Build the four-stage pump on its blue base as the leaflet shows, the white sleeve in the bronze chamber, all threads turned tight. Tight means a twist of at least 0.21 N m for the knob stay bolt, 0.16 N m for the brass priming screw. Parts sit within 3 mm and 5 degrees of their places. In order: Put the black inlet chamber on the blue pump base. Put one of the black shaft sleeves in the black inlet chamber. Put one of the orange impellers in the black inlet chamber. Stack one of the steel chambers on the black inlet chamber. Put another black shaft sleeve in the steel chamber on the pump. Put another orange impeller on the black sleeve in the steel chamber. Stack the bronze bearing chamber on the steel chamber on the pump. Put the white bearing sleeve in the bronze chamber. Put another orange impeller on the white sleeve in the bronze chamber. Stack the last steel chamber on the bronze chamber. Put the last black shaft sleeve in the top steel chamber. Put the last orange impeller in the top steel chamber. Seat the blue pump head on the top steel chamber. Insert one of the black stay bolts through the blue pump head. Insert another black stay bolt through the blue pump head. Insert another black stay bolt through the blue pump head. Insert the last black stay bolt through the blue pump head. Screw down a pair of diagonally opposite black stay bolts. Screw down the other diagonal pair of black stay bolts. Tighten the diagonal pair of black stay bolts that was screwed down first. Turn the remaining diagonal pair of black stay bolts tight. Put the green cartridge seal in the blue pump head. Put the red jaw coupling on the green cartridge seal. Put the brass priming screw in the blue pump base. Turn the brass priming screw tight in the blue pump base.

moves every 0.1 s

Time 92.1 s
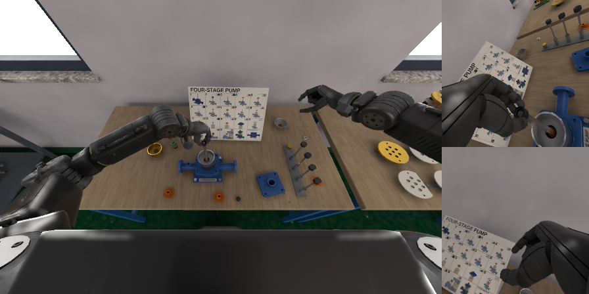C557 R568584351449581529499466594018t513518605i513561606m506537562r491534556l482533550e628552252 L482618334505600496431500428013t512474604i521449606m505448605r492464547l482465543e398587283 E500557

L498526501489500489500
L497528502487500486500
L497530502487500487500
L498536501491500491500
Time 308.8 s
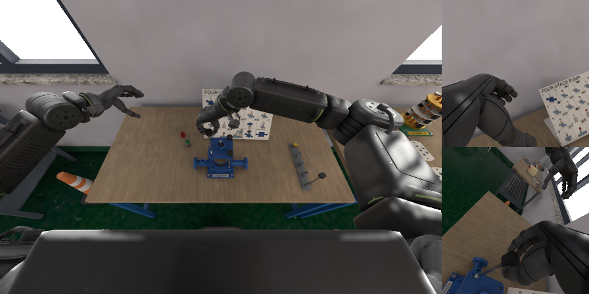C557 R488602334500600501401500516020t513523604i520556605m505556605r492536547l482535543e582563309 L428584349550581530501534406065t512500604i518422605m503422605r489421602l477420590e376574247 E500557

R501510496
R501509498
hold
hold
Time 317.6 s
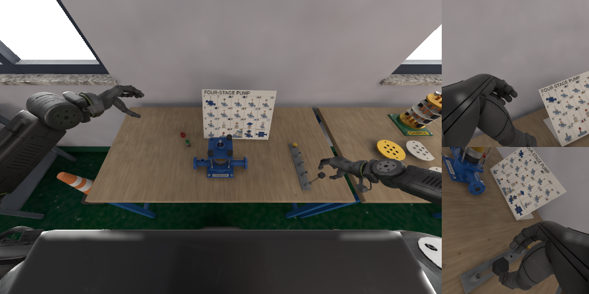C557 R612647316500600500449500586038t513514604i520565605m506565606r492534556l482533550e629551244 L428584349549582530501534406065t512500604i518422605m503422605r489421602l477420590e375574248 E500557

R501523500
R501518499
R500514498
R500509498500500500500
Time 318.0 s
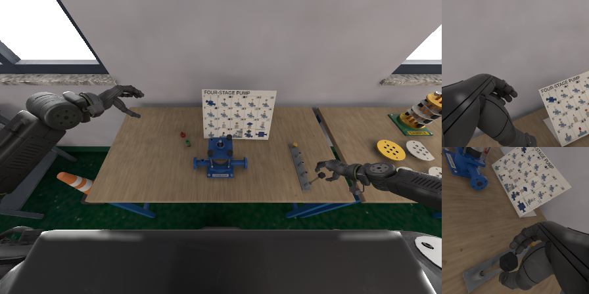C557 R613654316500600500449500586038t513514604i520565605m506565606r492534556l482533550e628555247 L428584349549582530501534406065t512500604i518422605m503422605r489421602l477420590e375574248 E500557

hold
hold
Rt500503500i500497500m500496500
Rt500505500i500495500m500494500
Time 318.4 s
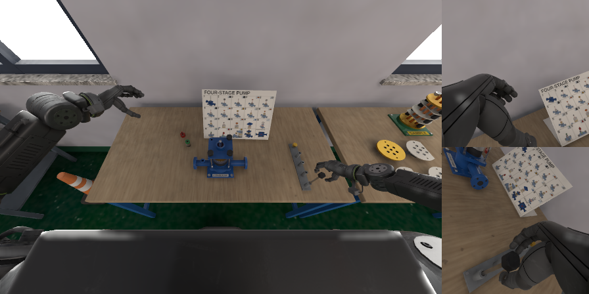C557 R613654316500600500449500586035t513515604i520563605m506563606r492534556l482533550e628555248 L428584349549582530501534406065t512500604i518422605m503422605r489421602l477420590e375574248 E500557

Rt500505500i500495500
Rt500505500i500495500m500494500
Rt500504500i500495500m500494500
Rt500504500i500495500m500494500
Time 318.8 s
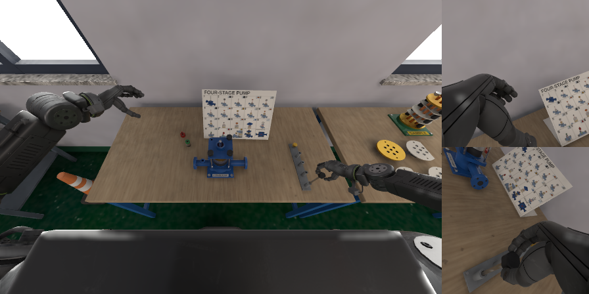C557 R613654316500600500449500586024t513520605i520557605m506557606r492534556l482533550e628555248 L428584349549582530501534406065t512500604i518422605m503422605r489421602l477420590e375574248 E500557

Rt500499500i500495500m500499499
Ri500495500
Rt500505499i499498499m500496498
Rt501514497i499496499m499492498r500500498l500500498
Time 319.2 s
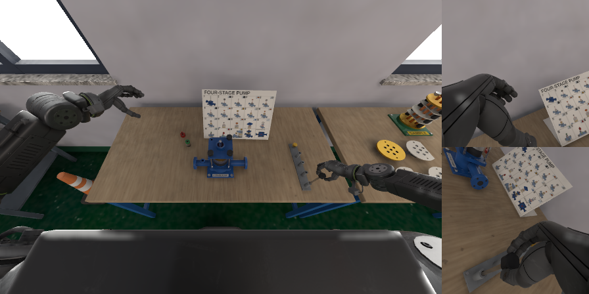C557 R613654316500600500449500586023t513519605i520554605m506555605r492534556l482533550e628555248 L428584349549582530501534406065t512500604i518422605m503422605r489421602l477420590e375574248 E500557

Rt501516496
Rt501516496i499494498m499492498r500500497l501500498
Rt501516496i499493498m500491497l501500498
Rr500500498
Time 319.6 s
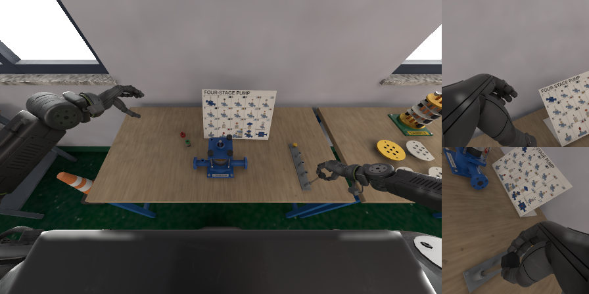C557 R613654316500600500449500586021t513521604i520554605m505555606r492534553l483533548e628555248 L428584349549582530501534406065t512500604i518422605m503422605r489421602l477420590e375574248 E500557

Rr500500498l500500498
Rt501516496r500500498l500500498
hold
R500493499t501517495i499493498m500491496r500500498l500500498
R500483499t501518495m500490496r500500498
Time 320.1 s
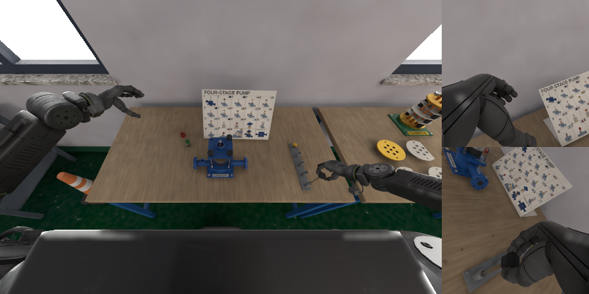C557 R613654316500600500449500586021t513521604i520554605m505555606r492534550l483533545e628555248 L428584349549582530501534406065t512500604i518422605m503422605r489421602l477420590e375574248 E500557

R500471499i499492498l500501498
R499462499m499490496r499501498
R497458501t501520494i499492497m499489496
R493457504500501500500t501522493i498491497m499489495l500501499
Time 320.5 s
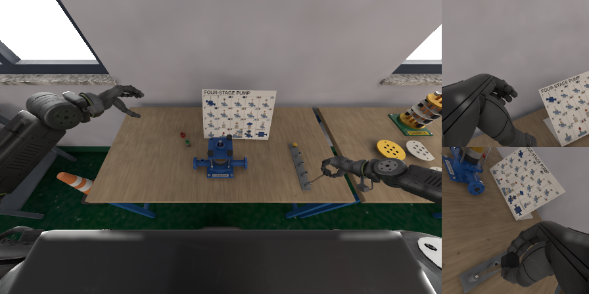C557 R612643316500600500449500586021t513521604i520554605m505555605r492534548l482534543e629550243 L428584349549582530501534406065t512500604i518422605m503422605r489421602l477420590e375574248 E500557

R484463512500503500500r500501499
R471470522500505500500
R460476532500506500500i499491497r500501499l500501500
R453479537500507501500
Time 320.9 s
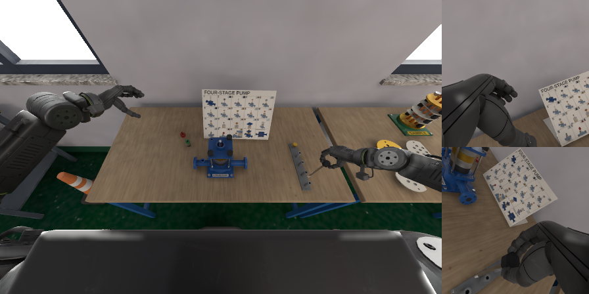C557 R605633322501600500452500588020t513521604i520554605m505554605r492535547l482535543e629548242 L428584349549582530501534406065t512500604i518422605m503422605r489421602l477420590e375574248 E500557

R451480539500508500500
R451480539501509500500
R451479539501509500500e494517537
R451479539501509500500
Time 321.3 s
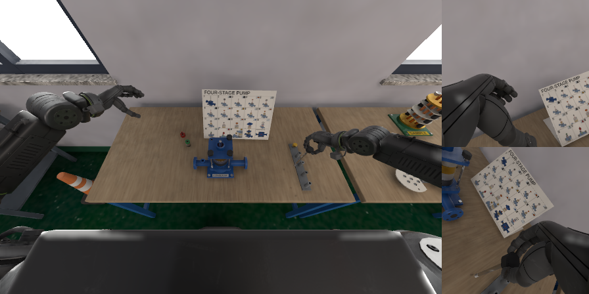C557 R589626335500600499461501592020t513521604i520554605m505554605r492536547l482535543e628554252 L428584349549582530501534406065t512500604i518422605m503422605r489421602l477420590e375574248 E500557

R452479538501509500500
R454481536501508500500
R460483531501507500500
R467486525501506500500
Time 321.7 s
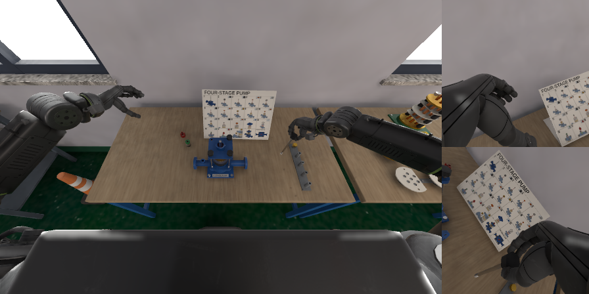C557 R573620347500600500469500595020t513521604i520554605m505554605r492536547l482535543e624559266 L428584349549582530501534406065t512500604i518422605m503422605r489421602l477420590e376574247 E500557

R477490516
R487494508
hold
hold
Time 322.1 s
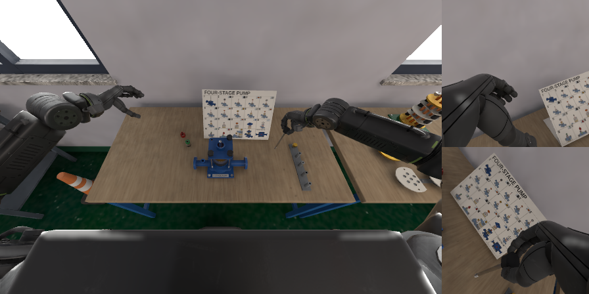C557 R567618352500600500473500596020t513521604i520554605m505554605r492536547l482535543e621561271 L428584349549582530501534406065t512500604i518422605m503422605r489421602l477420590e376574247 E500557

hold
hold
hold
Rt500521493m500488495r500501500 B494506500
B485515500
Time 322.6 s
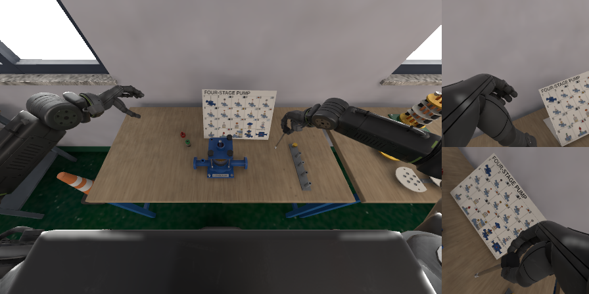C557 R567618352500600500473500596020t513521604i520554605m505554605r492536547l482535543e620561271 L428584349549582530501534406065t512500604i518422605m503422605r489421602l477420590e375574246 E500557

B474526500
B466534500
B459540500
B457543500
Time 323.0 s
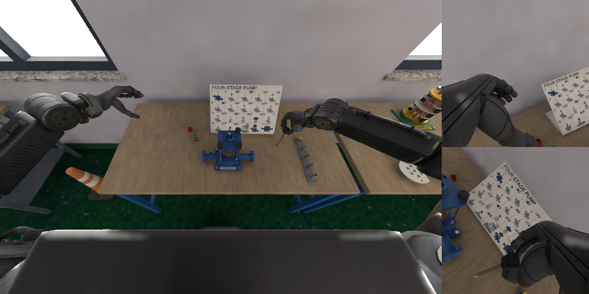C557 R567618351500600500472500596020t512521604i520553605m506554605r492536547l482535543e620561271 L428584348549582530501534406065t512500604i518422605m503422605r489421602l477420590e375573246 E500557

B457542500
B461538500
B468532500
B477523500
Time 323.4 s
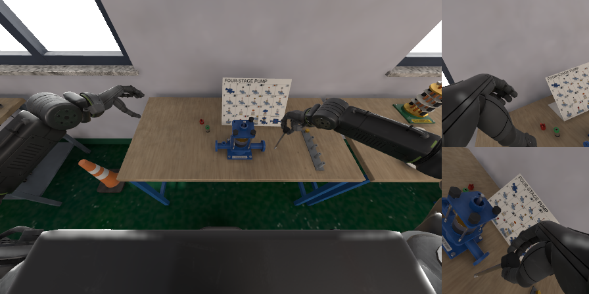C557 R568618353501600500473500596020t512521604i520553605m506554605r492536547l482535543e622561273 L429584350550581530501534406065t512500604i518422605m503422605r489421602l477420590e377574249 E500557

B487512500
hold
hold
hold
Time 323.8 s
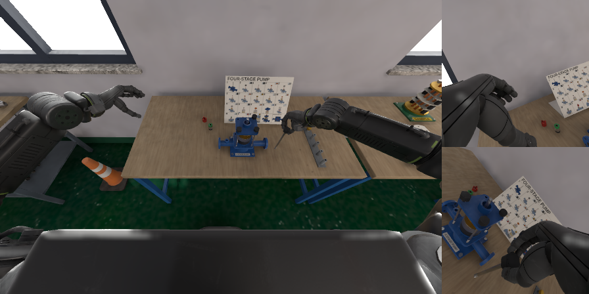C557 R568618352500600500473500596020t512521604i520553605m506554605r492536547l482535543e621561272 L429584349549582530501534406065t512500604i518422605m503422605r489421602l477420590e376575248 E500557

hold
R497497496500500500500
hold
hold
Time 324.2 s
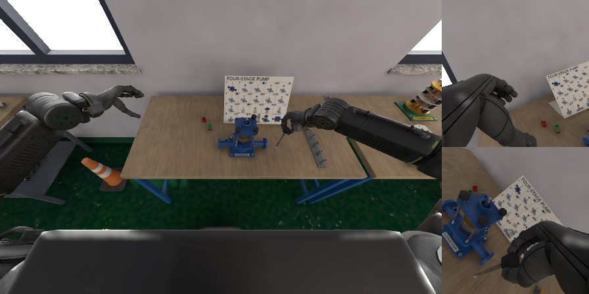C557 R567618352500600500473500596020t512521604i520553605m506554605r492536547l482535543e621561272 L428584349549581530501534406065t512500604i518422605m503422605r489421602l477420590e376574247 E500557

R501500500
hold
Rt502521494i499492498
hold
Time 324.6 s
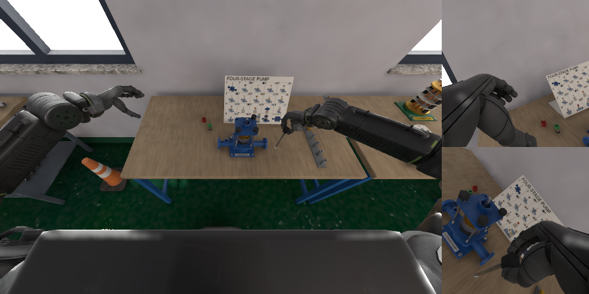C557 R567618352500600500473500596020t512521604i520553605m506554605r492536547l482535543e620561271 L428584349549582530501534406065t512500604i518422605m503422605r489421602l477420590e375574247 E500557

hold
R496488501500501500500
R491476506
R486460511500502500500
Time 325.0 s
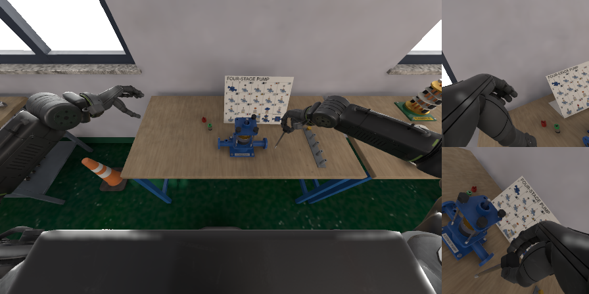C557 R566615353500600500473500596020t513521605i521553605m506554605r492536547l482535543e620561273 L428584349549582530501534406065t512500604i518422605m503422605r489421602l477420590e375574248 E500557

R481450514500503500500
R478442516500504500500
R474440518500504500500
R470443522500505500500
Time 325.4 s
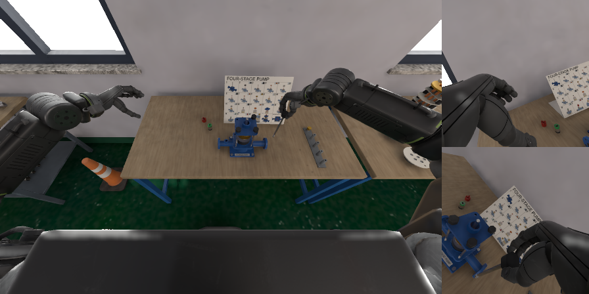C557 R559598358500600500477500597020t513521605i521553605m506554605r492536547l482535543e617558280 L428584349549582530501534406065t512500604i518422605m503422605r489421602l477420590e376574247 E500557

R464448527500506500500e471479543
R457459532500507500500e465471546
R452469536501508500500e458465547
R449480539501508500500e451469545 Le500498500
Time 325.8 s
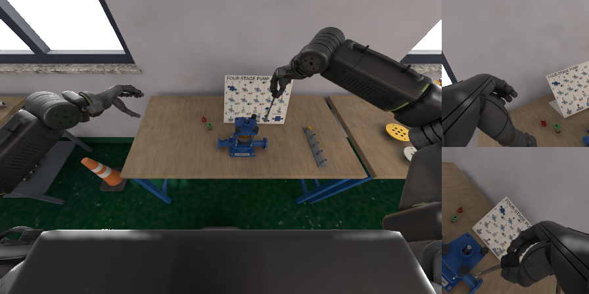C557 R546583368500600499484501599020t513521605i521553605m506554605r492536547l482535543e606549295 L428584349549582530501534406065t512500604i518422605m503422605r489421602l477420590e375574247 E500557

R448491541501509500500e446474542
R449506540501509500500e441483539
R452518537502508500500e443496533
R462534529502506500500e453510524
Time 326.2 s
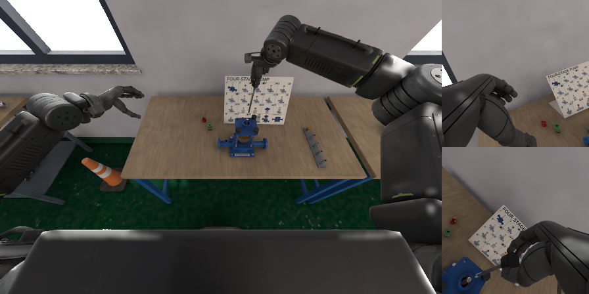C557 R529583382500600499494501600020t513521605i521553605m506554605r492536547l482535543e587543308 L428585349549582530501534406065t512500604i518422605m503422605r489421602l477420590e376574247 E500557

R473543521502504500500
R486546511501503500500
R495539504
R500526500t503522493i498492497m499487494
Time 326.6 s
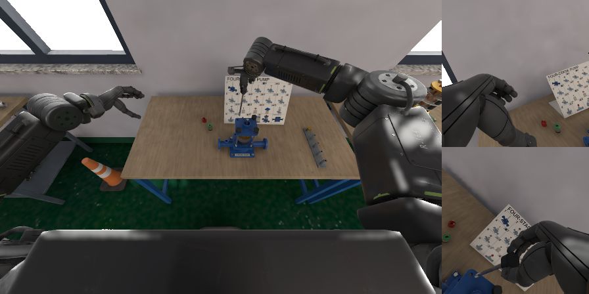C557 R522597387500600499499501600020t513521605i521553605m506554605r492536547l482535543e578549311 L429585349549582530501534406065t512500604i518422605m503422605r489421602l477420590e376574247 E500557

hold
hold
hold
hold
